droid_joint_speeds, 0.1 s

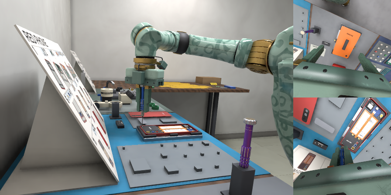R joints 125 56 -106 101 -114 104 154, 559 -306 76, 0 0 -100, -60 80 0, 13. L joints 138 44 -95 97 159 -128 101, 534 225 234, 0 0 -100, 0 100 0, 110. Torso joints 142. Base. Camera 807 268 221, -40 -90 -18, -91 40 5

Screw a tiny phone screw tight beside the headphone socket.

[0.14, -0.01, 0.02, 0.00, 0.02, 0.16, -0.07, 1.00, 0.01, 0.02, 0.00, 0.02, 0.00, 0.00, 0.01, 0.00, 0.000, 0.000, 0.000, 0.00]
